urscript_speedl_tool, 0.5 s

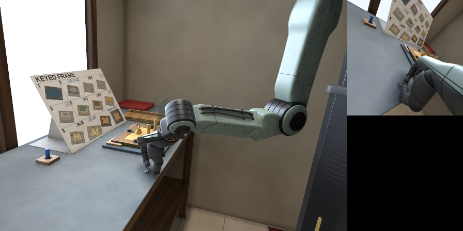R -49 380 665, -1 100 9, -47 -8 88, 2, tips 22 40 128, 24 68 131, 8 54 76, -14 52 67. Base. Camera 374, 2 28 96, 100 -7 0

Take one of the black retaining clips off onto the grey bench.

speedl(in_tool([0.000, 0.000, 0.000, 0.00, 0.00, 0.00]), a=5)
rq_move(247)
set_thumb([-0.002, -0.016, 0.006])
set_index([-0.002, 0.015, 0.007])
set_middle([0.000, 0.000, 0.000])
set_ring([0.000, 0.000, 0.000])
set_base([0.000, 0.000, 0.000])
